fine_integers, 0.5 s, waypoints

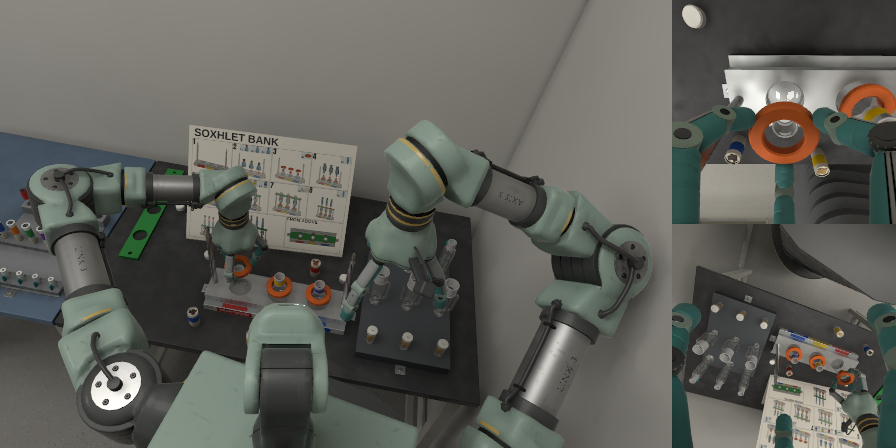R 310 -51 431, 0 0 -100, 0 100 0, 142, tips 0 -82 147, 71 41 147, -71 41 147. L 456 281 128, 0 0 -100, 64 -77 0, 55, tips 0 35 146, 31 -18 146, -31 -18 146. Base. Camera -122 -49 1008, 66 14 -74, 31 -95 10
30976,-5093,43063,-5,-31396,28,14210,0,-8181,14669,7068,4080,14675,-7069,4079,14675,45591,28132,12845,-29554,-10614,73,5513,0,3537,14640,3084,-1759,14588,-3122,-1757,14632,0,0,0

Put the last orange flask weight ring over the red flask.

31010,-5104,43056,-4,-31404,12,14210,0,-8180,14669,7068,4079,14675,-7068,4078,14675,45678,28073,8363,-29564,-10606,46,4014,0,2567,14400,2012,-1092,14285,-1993,-996,14311,0,1,0
